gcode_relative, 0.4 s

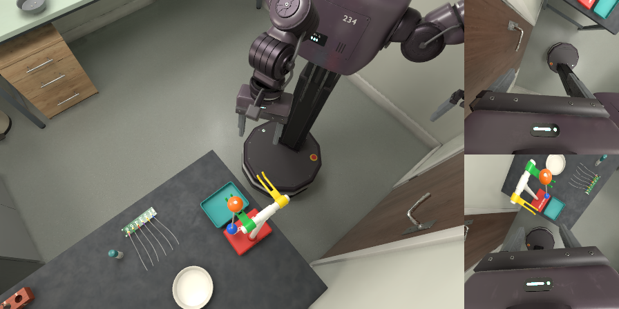R 540 -10 610, 22 11 -97, 27 -96 -5, 72. L 287 385 638, 0 0 -100, 0 -100 0, 110. Camera 852 93 1202, -36 -20 -91, -53 85 2

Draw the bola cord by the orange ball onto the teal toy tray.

T1 G91 G1 X67.0 Y-1.3 Z-49.3 A2.6 B-10.5 C11.3 S72.0
T2 G91 G1 X-0.3 Y0.0 Z0.0
